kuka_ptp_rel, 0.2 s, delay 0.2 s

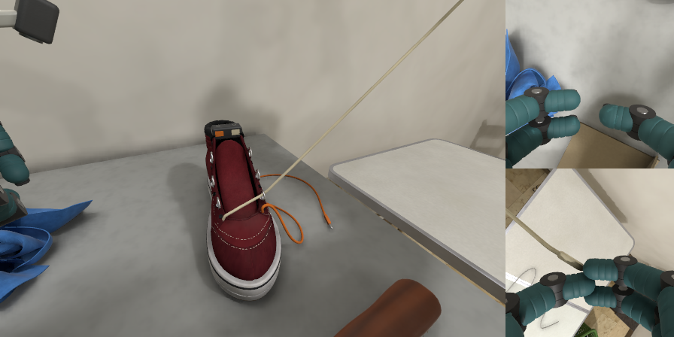R joints 88 95 -45 98 85 -99 55, 475 -468 1226, 45 -23 -87, 73 -47 50, 0, tips 0 -5 129, 12 3 131, -12 3 130. L joints 108 62 -99 129 86 -68 125, 373 141 952, 17 2 -99, -81 -57 -15, 14, tips 0 16 129, 12 -15 130, -12 -15 131. Torso joints 481. Base. Head -12 30. Camera 196 -18 1061, 85 -18 -50, -21 -98 0

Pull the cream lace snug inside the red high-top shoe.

R: PTP_REL {A1 0.70, A2 -1.07, A3 0.38, A4 0.18, A5 0.36, A6 -0.76, A7 1.53}
L: PTP_REL {A1 -0.03, A2 0.05, A3 -0.02, A4 -0.03, A5 0.00, A6 0.04, A7 -0.08}
L: GRIP(13.9)
